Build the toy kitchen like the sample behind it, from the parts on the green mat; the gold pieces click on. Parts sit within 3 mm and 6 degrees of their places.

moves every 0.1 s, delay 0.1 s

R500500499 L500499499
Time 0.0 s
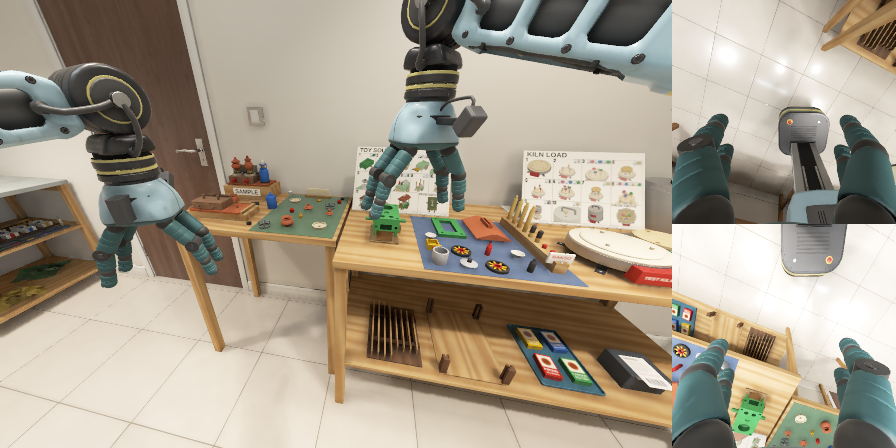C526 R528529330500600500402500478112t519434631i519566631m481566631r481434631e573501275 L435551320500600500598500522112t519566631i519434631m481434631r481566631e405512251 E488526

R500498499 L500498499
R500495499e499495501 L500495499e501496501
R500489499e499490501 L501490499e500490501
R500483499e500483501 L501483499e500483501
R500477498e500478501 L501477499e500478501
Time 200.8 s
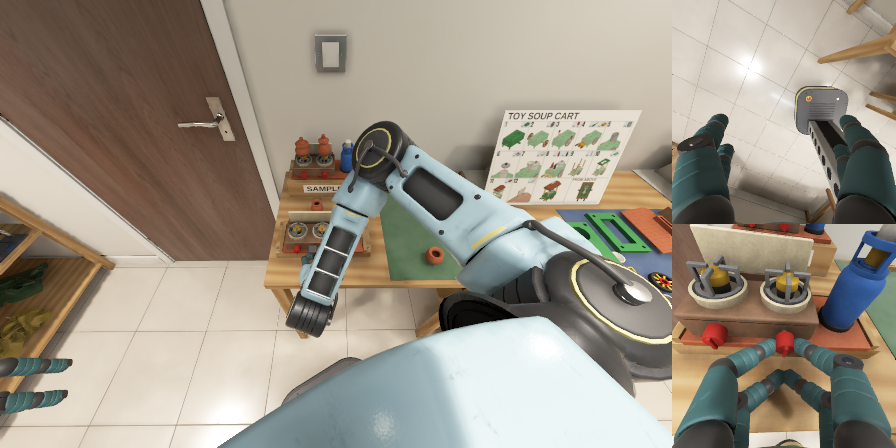C553 R490638326506557582599489500013t519487630i519516631m481505628r481495628e521556327 L399584246500600500588500547112t519566631i519434631m481434631r481566631e385556177 E472553

R502500501t500510496i500482492m500489494r500511494
R502500499t501500500i500501500m500500501r500500501
R502500498t500498500i500502500m500502500r500498500
R502500498t500496500i500504500m500504500r500496500
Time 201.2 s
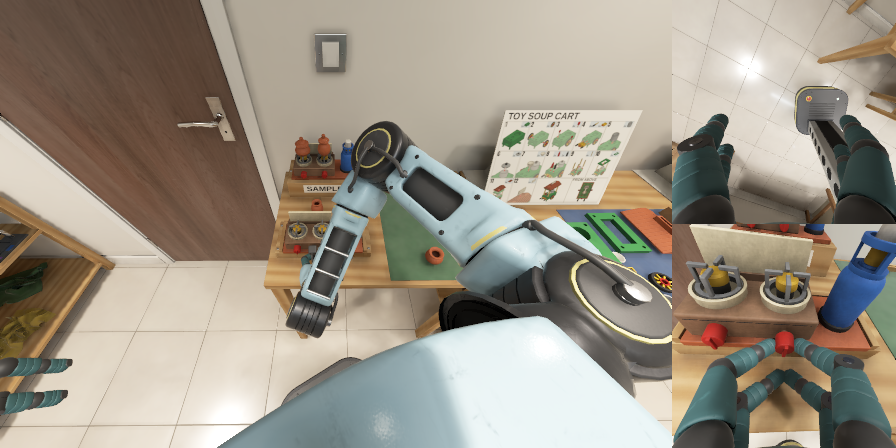C553 R491638325506556582599489500017t519485631i519517631m481507629r481493629e521556326 L399584246500600500588500547112t519566631i519434631m481434631r481566631e385556176 E472553

R502500495500500504500t500496500i500504500m500504500r500496500
R502500492501500507500m500503500r500497500
R502499491501499509500t500499500i500501500m500505501r500495501
R502499491501499508500t500499500m500507501r500493501
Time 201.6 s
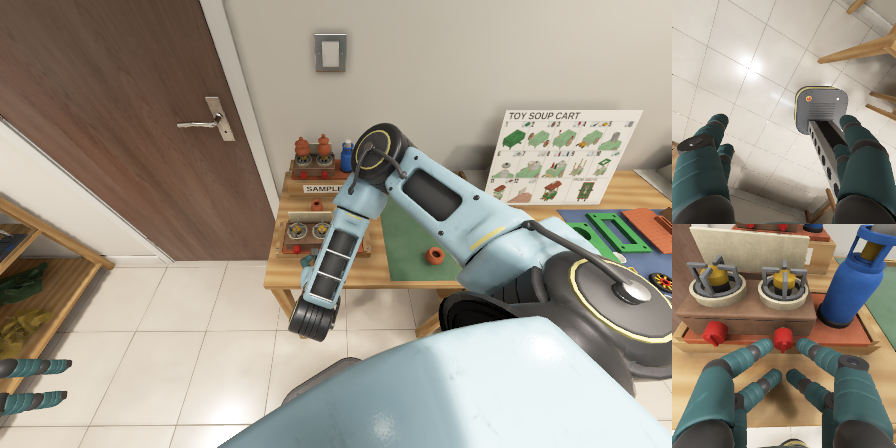C553 R491638323503556583600495500024t519481631i519521631m481511629r481489629e521557326 L399584245500600500588500547112t519566631i519434631m481434631r481566631e385556176 E472553

Ri500499500m500508502r500492502
R501500497500500503500
Rm500504501r500496501
Rm500503501
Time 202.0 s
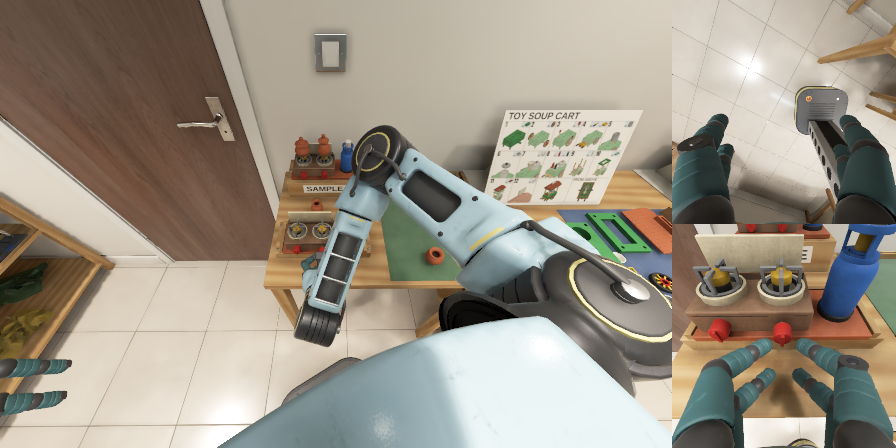C553 R491638322500556583600500501024t519480631i519520631m481518630r481482631e521558326 L399584245500600500588500547112t519566631i519434631m481434631r481566631e385556176 E472553

Rr500498500
hold
Rt500504500i500495500m500496500r500504500
R501500499
Rt500504500i500495500
Rt500504500i500495500m500496500r500504500
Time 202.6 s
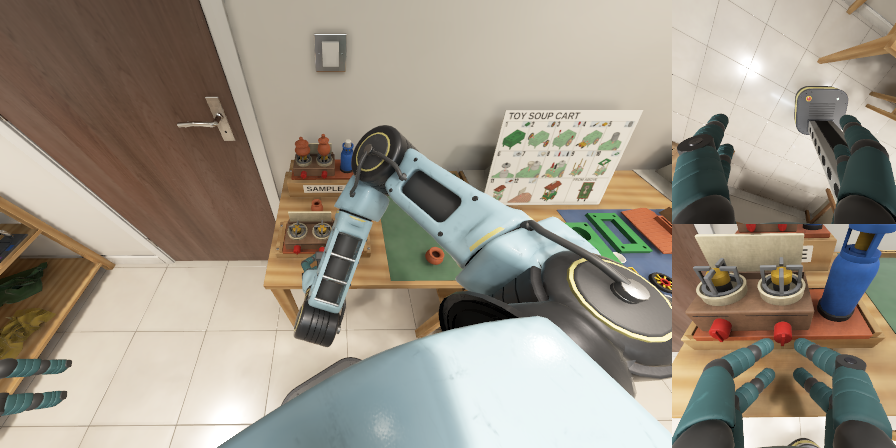C553 R491638321499556583600500501016t519484631i519516631m481516631r481484631e521558326 L399584245500600500588500547112t519566631i519434631m481434631r481566631e385556176 E472553

R501500500t500504500i500495500m500496500r500504500
Rt500504500i500495500m500496500r500504500
Rt500504500i500495500m500496500r500504500
Rt500504500i500495500m500496500r500504500
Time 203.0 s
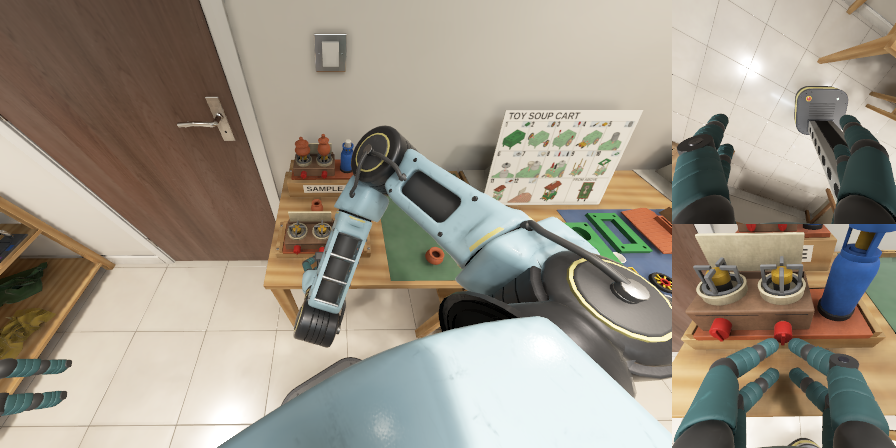C553 R490638321499556583600500501007t519488631i519511631m481512631r481488631e521558326 L399584245500600500588500547112t519566631i519434631m481434631r481566631e385556176 E472553

R501500501t500504500i500495500m500496500r500504500
R500500503t500504500i500495500m500496500r500504500
R500500506t500499500i500499500m500496501r500504501
R500500509m500496500r500504500
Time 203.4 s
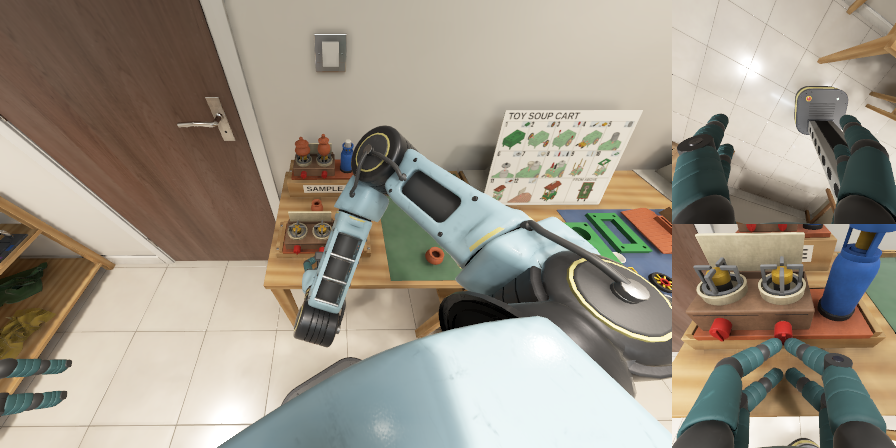C553 R490638322499556583600500501002t519491631i519509632m481508631r481492631e521558326 L399584245500600500588500547112t519566631i519434631m481434631r481566631e385556176 E472553

R501500511t500504498i500492497m500496498r500504498
R500500512t500510496i500483492m500488493r500512493
R500500513t500516493i500476487m500480488r500520488
R500500514t500517492i500474485m500479487r500521487
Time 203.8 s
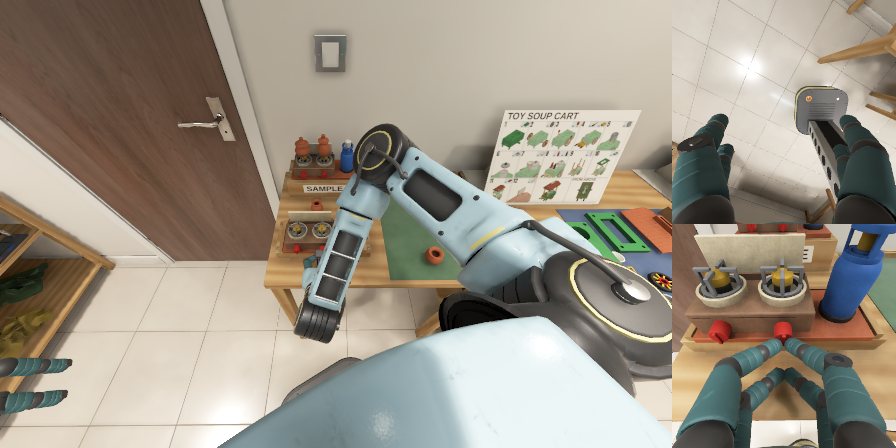C552 R490638324499556583600500501002t518491631i519509632m481506630r481494630e522557327 L399584246500600500588500547112t519566631i519434631m481434631r481566631e385556177 E472553

R501500513r500520488
hold
Rt501517492m500480488
hold
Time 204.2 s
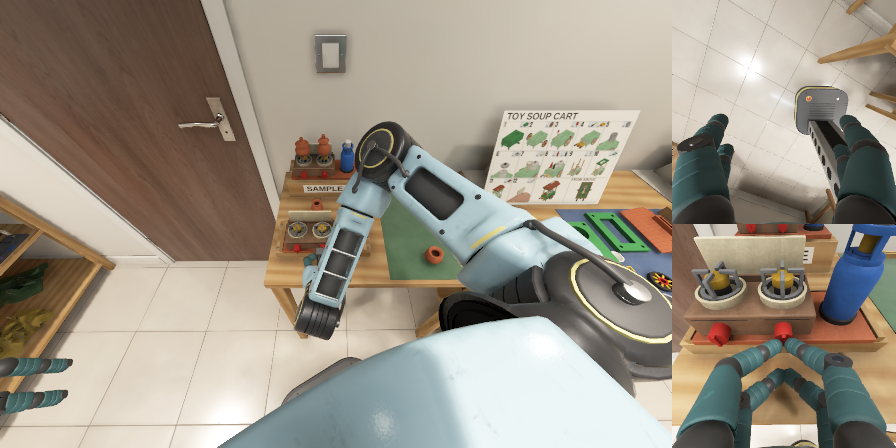C552 R490638325499556583600500501001t518491631i519508632m481505630r481495630e522557328 L399584246500600500588500547112t519566631i519434631m481434631r481566631e385556178 E472553

hold
R500501508
R499501505
hold
R498501505
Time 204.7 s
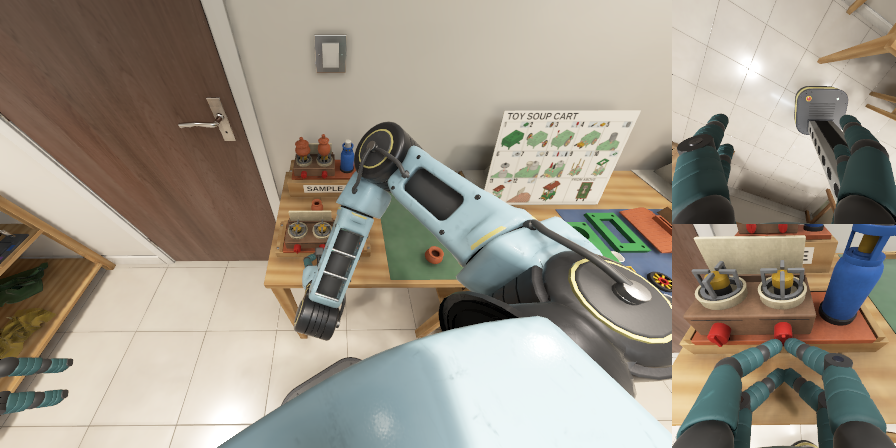C552 R490638324499556583600500501001t518491631i519508632m481505630r481495630e522557327 L399583246500600500588500547112t519566631i519434631m481434631r481566631e385556177 E472553

R498500509
R499500513
R499500515
hold
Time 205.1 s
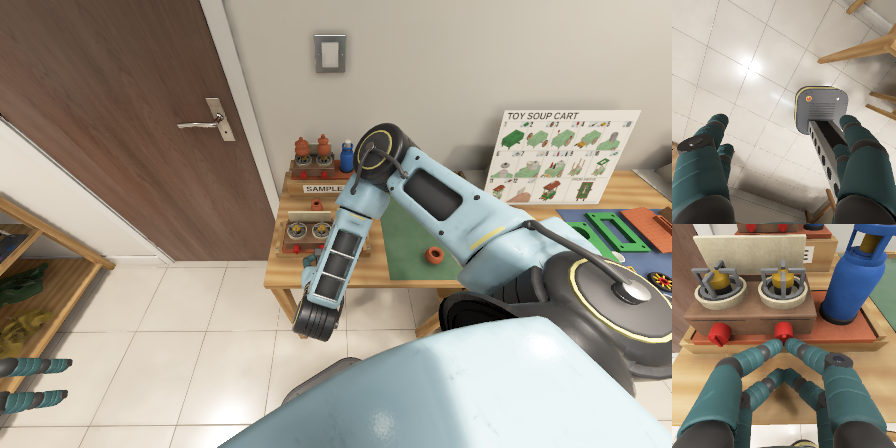C552 R490638325500556583600500501001t518491631i519509631m481505630r481495630e522557328 L399583246500600500588500547112t519566631i519434631m481434631r481566631e385556177 E472553

R499501515
hold
hold
R500501507t500514493i500477487m500483490r500517490
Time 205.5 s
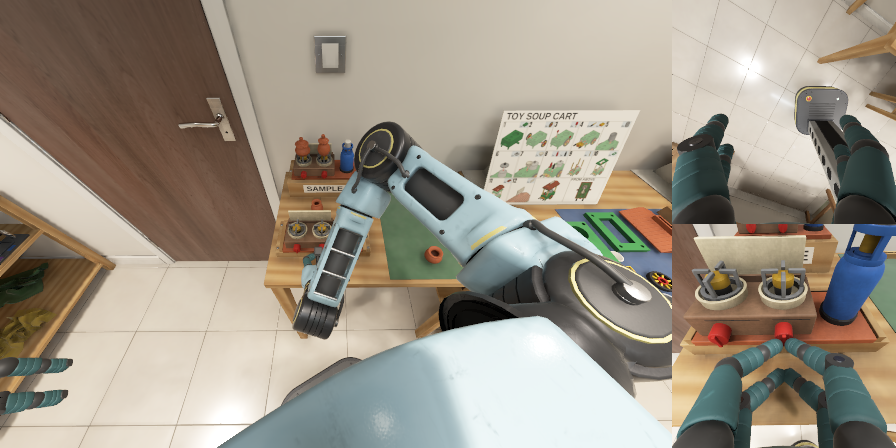C552 R490638325500556583600500500001t518491631i519509631m481505630r481495630e522557328 L399583246500600500588500547112t519566631i519434631m481434631r481566631e385556178 E472553

R501500500t500504497i500490494m500495496r500505496
R501500498t500493500i500505499m500509500r500490500
Rt501489500i500511500m500514501r500485501
Rt501488501i500513501m500513502r500487502
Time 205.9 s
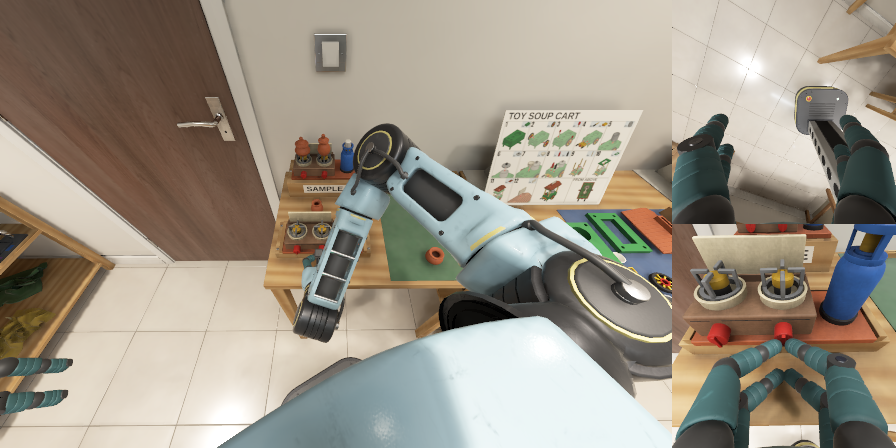C553 R490638323500556583600500500008t518486630i519511630m481511630r481488630e522557326 L399584245500600500588500547112t519566631i519434631m481434631r481566631e385556175 E472553

R502499498i500514501
Rt500498501i500506501
R502500500i500501500
Rt500501500i500498500
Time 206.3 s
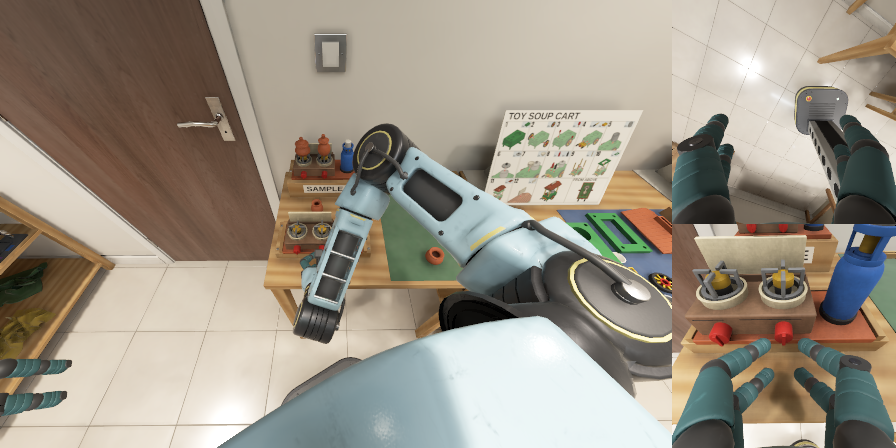C553 R490638323499556583600500501026t519480631i519522631m481519631r481481631e522557326 L399584245500600500588500547112t519566631i519434631m481434631r481566631e385556176 E472553

hold
hold
hold
R501495490498500500500t500488500i500511500m500512500r500488500
R501488483497500500500t500485500i500515500m500516500r500484500
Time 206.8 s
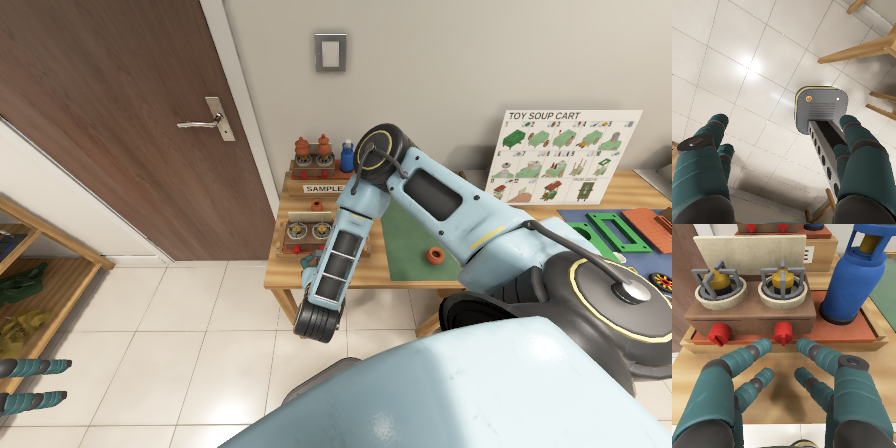C553 R490638323500556583600500501025t519480631i519521631m481520631r481480631e522557326 L399584245500600500588500547112t519566631i519434631m481434631r481566631e385556176 E472553

R501473488495500500500i500513500r500486500
R502458501493500500500
R505447516491500500500
R509442527490500500500
